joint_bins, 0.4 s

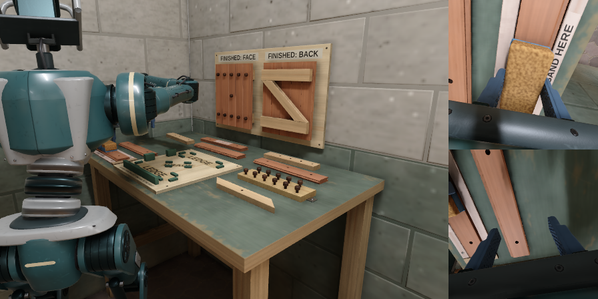R joints 94 34 -86 76 -88 97 12, 550 -197 113, 0 0 -100, 50 -86 0, 72. L joints 101 -2 -115 58 -67 75 -96, 540 -26 41, 1 1 -100, -50 87 0, 51. Torso joints 312. Base. Camera -855 -307 361, 95 -18 -26, -19 -98 -1

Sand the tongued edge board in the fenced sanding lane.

128 129 128 130 128 128 129 167 135 129 132 130 130 134 129 95 128 128 128 128
